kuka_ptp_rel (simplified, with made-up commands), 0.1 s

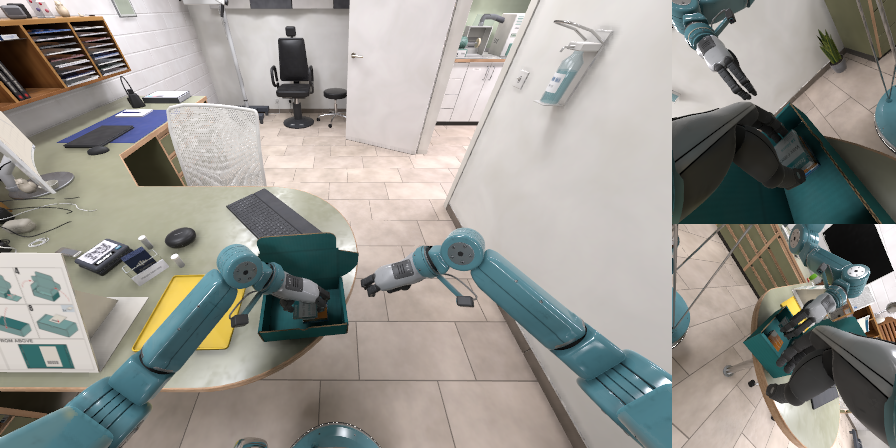R joints 35 36 -39 109 72 -71 -59, 431 -109 873, 24 10 -97, -13 99 7, 30, tips 15 24 124, 21 69 126, 4 69 125. L joints 24 22 -31 110 52 -82 -44, 402 80 834, 8 1 -100, -11 99 1, 55, tips 14 -11 124, 21 -81 125, 4 -81 126. Torso joints 317. Base. Camera 147 1 1376, 72 1 -70, 1 -100 0

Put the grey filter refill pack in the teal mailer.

R: GRIP(30.4)
L: PTP_REL {A1 0.40, A2 -1.02, A3 -0.77, A4 -2.91, A5 -0.51, A6 1.69, A7 -1.27}
L: GRIP(39.7)
